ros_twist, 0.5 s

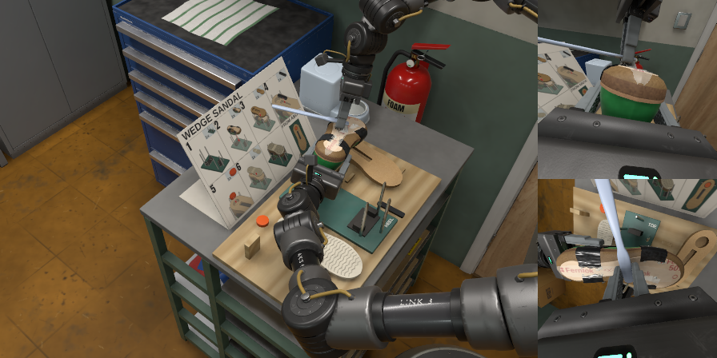R 597 -149 281, 3 30 -95, 39 -88 -27, 17. L 580 -74 241, 13 -99 -7, -99 -12 -12, 74. Base. Camera 251 726 1096, 36 -56 -74, -85 -53 0

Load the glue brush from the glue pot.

right_twist: {linear: {x: 0.000, y: -0.061, z: -0.020}, angular: {x: 0.00, y: 0.00, z: 0.00}}
right_gripper: {position: 0.000}
left_twist: {linear: {x: 0.000, y: 0.000, z: 0.000}, angular: {x: 0.00, y: 0.00, z: 0.00}}
left_gripper: {position: 0.065}
cmd_vel: {linear: {x: 0.000, y: 0.000}, angular: {z: 0.000}}
